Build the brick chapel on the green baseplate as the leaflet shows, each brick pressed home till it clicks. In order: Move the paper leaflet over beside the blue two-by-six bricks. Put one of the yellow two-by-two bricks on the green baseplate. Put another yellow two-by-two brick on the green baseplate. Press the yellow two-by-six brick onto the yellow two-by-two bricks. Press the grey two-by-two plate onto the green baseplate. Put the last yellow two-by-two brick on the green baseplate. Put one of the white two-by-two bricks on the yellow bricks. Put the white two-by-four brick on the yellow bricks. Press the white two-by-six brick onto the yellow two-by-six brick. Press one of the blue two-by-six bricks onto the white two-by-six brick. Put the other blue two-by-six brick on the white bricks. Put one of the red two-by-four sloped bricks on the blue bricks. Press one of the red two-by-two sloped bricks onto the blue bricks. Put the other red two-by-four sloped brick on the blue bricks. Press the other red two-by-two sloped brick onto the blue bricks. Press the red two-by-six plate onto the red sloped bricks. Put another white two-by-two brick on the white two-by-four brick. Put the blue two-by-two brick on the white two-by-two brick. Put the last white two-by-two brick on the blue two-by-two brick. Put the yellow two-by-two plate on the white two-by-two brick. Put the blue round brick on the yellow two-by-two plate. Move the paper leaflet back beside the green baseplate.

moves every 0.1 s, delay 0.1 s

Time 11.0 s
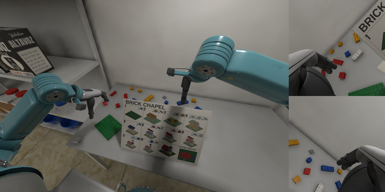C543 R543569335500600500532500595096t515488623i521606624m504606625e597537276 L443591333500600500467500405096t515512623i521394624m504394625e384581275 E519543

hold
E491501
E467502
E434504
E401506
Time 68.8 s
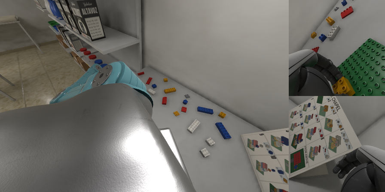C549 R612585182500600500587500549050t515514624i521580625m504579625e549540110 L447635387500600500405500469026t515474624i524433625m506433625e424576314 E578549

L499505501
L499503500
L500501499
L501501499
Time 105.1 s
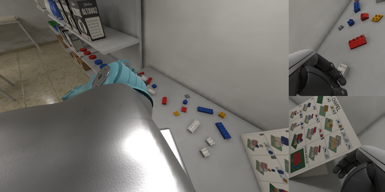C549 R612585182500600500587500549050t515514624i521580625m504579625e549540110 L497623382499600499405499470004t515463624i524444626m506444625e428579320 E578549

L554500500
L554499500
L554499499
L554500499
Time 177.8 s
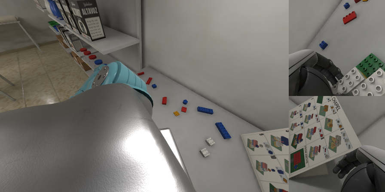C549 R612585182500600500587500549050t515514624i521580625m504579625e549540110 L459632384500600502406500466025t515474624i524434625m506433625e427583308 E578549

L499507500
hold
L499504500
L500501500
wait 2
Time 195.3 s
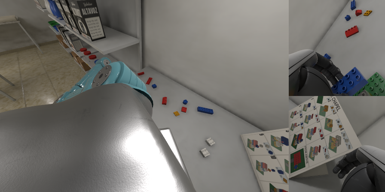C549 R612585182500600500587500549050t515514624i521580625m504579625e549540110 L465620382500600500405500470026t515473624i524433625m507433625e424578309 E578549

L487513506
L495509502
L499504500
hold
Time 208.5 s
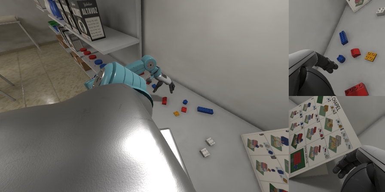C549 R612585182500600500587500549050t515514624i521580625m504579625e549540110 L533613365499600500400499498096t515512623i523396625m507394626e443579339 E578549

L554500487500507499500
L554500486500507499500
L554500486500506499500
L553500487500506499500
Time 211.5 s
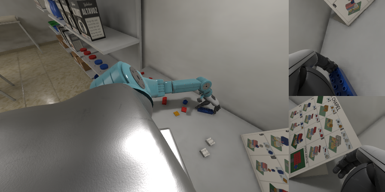C549 R612585182500600500587500549050t515514624i521580625m504579625e549540110 L605639347500600500404500528096t515512623i523396625m507394626e513586343 E578549

Lt500490501i500504500m500510499
Lt500492501i500503500m500504500
Lt500498501i501496499m500505501
L500497500t500484503i500503501m500506501
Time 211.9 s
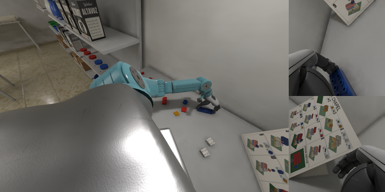C549 R612585182500600500587500549050t515514624i521580625m504579625e549540110 L605639347500600500404500528093t515509623i523400626m507400625e513586343 E578549

L500491500t501468503i500511502m500514500
L500480500t501457500i499519503m499519499
L499470500t501460500m499521499
L495461498500503500500
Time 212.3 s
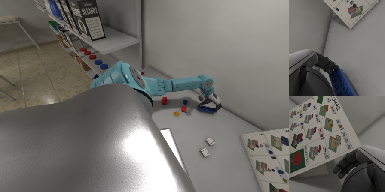C549 R612585182500600500587500549050t515514624i521580625m504579625e549540110 L605633347500600500404500528090t515505625i524400626m506400625e513585344 E578549

L490455496500506500500m500521499
L483458494500510500500
L475468491500514500500
L471480489500517500500
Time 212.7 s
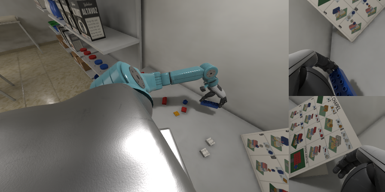C549 R612585182500600500587500549050t515514624i521580625m504579625e549540110 L600616345501600501408500538090t515505625i524400626m507401625e510580350 E578549

L470491488499518501500
L470497488499518501500
L469500488499518501500
L469501488500518500500
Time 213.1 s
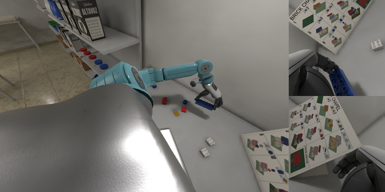C549 R612585182500600500587500549050t515514624i521580625m504579625e549540110 L587612339501600501420500561090t515505625i524400626m507401625e501578354 E578549

L470501488500518500500
L470501488499518501500
L470500488499518501500
L470500489500518501500
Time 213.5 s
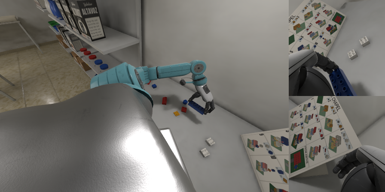C549 R612585182500600500587500549050t515514624i521580625m504579625e549540110 L574612334501600500439500579090t515505625i524400626m507401625e493576357 E578549

L470500489500518500500
L470501488500518501500
L470501488500517501500
L470500489500517501500
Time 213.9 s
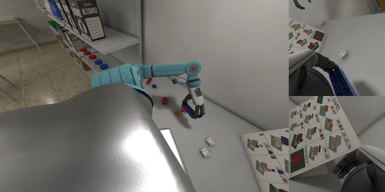C549 R612585182500600500587500549050t515514624i521580625m504579625e549540110 L562612329501600501462500593090t515505625i524400626m507401625e486573359 E578549

L470500489499518500500
L472500489499517500500
L475501490500515501500
L481500492500511501500
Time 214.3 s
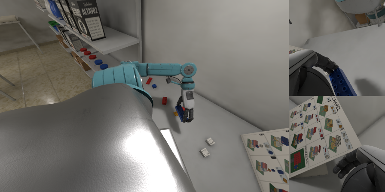C549 R612585182500600500587500549050t515514624i521580625m504579625e549540110 L548612324501600500489500599090t515505625i524400626m507401625e480569361 E578549

L486500495500508501500
L491500497500505501500
hold
Lt502462500i498519503
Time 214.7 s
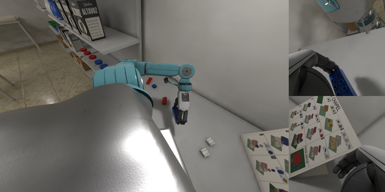C549 R612585182500600500587500549050t515514624i521580625m504579625e549540110 L544612322500600500497500600090t515505625i524400626m507401625e478568361 E578549

hold
hold
B499502501
B494509505
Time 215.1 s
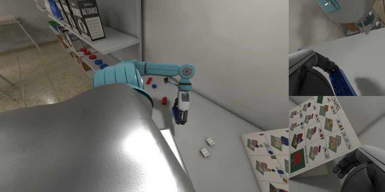C549 R612586182500600500587500549050t515514624i521580625m504579625e549540110 L544612322500600500497500600090t515505625i523400626m506401626e478568362 E578549

B487518511
R498499502 B480527517
B475536522
B470542525
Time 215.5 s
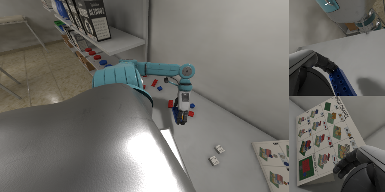C549 R612586182500600500587500549050t515514624i521580625m504579625e550540108 L544612322500600501497499600090t515505625i523400626m506401626e481568360 E578549

B466547528
B463550531
B462552532
B462552532
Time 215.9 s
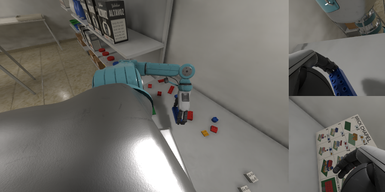C549 R612586182500600500587500549050t515514624i521580625m504579625e550540106 L544612322500600500497500600090t515505625i523400626m506401626e483568359 E578549

B463551531
B466547529
B470542526
B474536522
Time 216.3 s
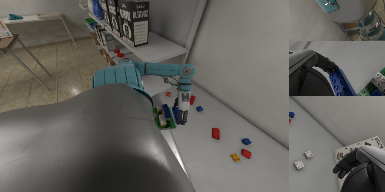C549 R612585182500600500587500549050t515514624i521580625m504579625e550540109 L544612322500600500497500600090t515505625i523400626m506401626e479568361 E578549

B480528518
B486519512
B493510506
hold
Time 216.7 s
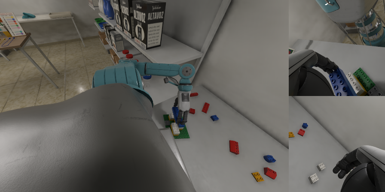C549 R612585182500600500587500549050t515514624i521580625m504579625e550540109 L544612322500600500497500600090t515505625i523400626m506401626e480568360 E578549

hold
hold
hold
hold
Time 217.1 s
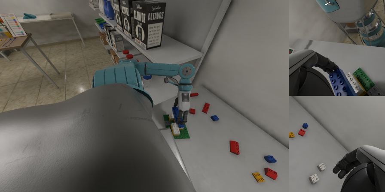C549 R612586182500600500587500549050t515514624i521580625m504579625e549540110 L544612322500600500497500600090t515505625i523400626m506401626e478568361 E578549

L499504502
L499509503500499500500t500462500i499520503
L499515503
L499518501
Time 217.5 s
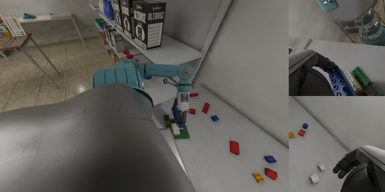C549 R612586182500600500587500549050t515514624i521580625m504579625e549540110 L544615323500600500496500600090t515505625i523400626m506401626e478568361 E578549

L500516501
L500510500
L500505500
hold
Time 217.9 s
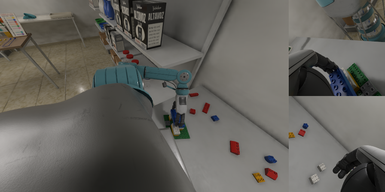C549 R612586182500600500587500549050t515514624i521580625m504579625e549540110 L544621323500600500496500600090t515505625i523400626m506401626e477571360 E578549

hold
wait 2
L501501498500500501500
L501503497500500502500
L501507498
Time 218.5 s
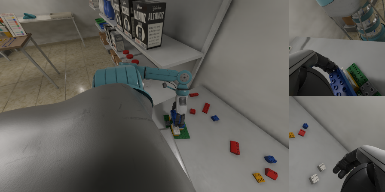C549 R612586182500600500587500549050t515514624i521580625m504579625e549540110 L544621323499600500496500600090t515505625i523400626m506401626e478571360 E578549

L501510499
L501511500
L502509500
L501506500t502463500
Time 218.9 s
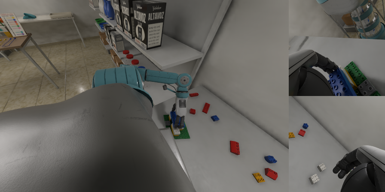C549 R612586182500600500587500549050t515514624i521580625m504579625e549540110 L544625323498600500496500600090t515505625i523400626m506401626e478574359 E578549

L501503500
hold
L501500500
hold
L500501501
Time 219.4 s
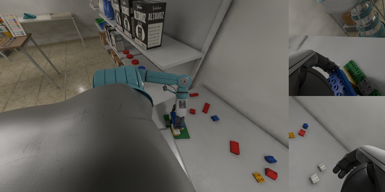C549 R612586182500600500587500549050t515514624i521580625m504579625e549540110 L545626323498600500496500600090t515505625i523400626m506401626e479575358 E578549

L499501501
L498501500
hold
L499501499
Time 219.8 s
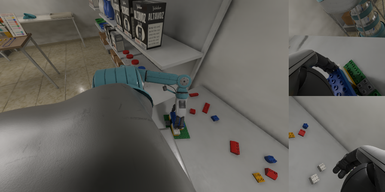C549 R612586182500600500587500549050t515514624i521580625m504579625e549540110 L544627323498600500496500600090t515506625i523401626m506401626e479575358 E578549

L500501498
L501501498
L501501500
hold
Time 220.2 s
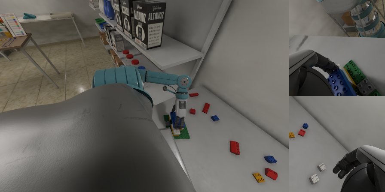C549 R612586182500600500587500549050t515514624i521580625m504579625e549540110 L544627322498600500496499600090t515506625i523401626m506402626e479575358 E578549

hold
L500503501
L500505501
L500507501
L500509502
L500511502
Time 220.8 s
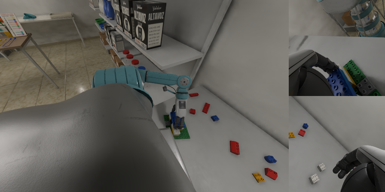C549 R612586182500600500587500549050t515514624i521580625m504579625e549540110 L545627323499600500496500600090t515506624i523401626m507402625e479575358 E578549

L500513502t501458500i499516503m499519499
L500514503
L500514503
hold
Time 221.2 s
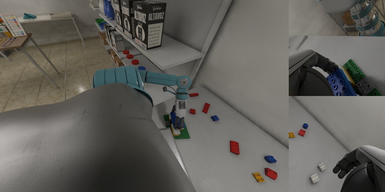C549 R612586182500600500587500549050t515514624i521580625m504579625e550540110 L545628323499600500496500600090t515506625i523400626m506401625e479576358 E578549

L500513502
L500510502501499501500
L500507501
L500504501
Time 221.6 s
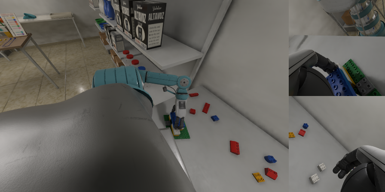C549 R612586182500600500587500549050t515514624i521580625m504579625e550540110 L545628323498600500495499600090t515506625i523400626m506401625e479575358 E578549

L500501501
L500501500
hold
hold
L501501500t501479502i500508502m500510500
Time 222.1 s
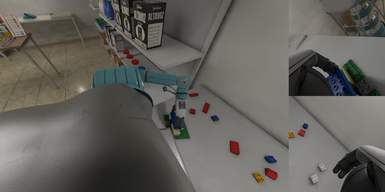C549 R612585182500600500587500549050t515514624i521580625m504579625e549540110 L544628322498600501495499600090t515506625i523400626m506401625e479575358 E578549

L501500500t501500500i500499500m500500501
Lt500501500m500499500
Lt500501500i500499500m500498500
Lt500501500i500499500m500498500
L500499501t500501500m500497500
L500495500t500502499
L500489501
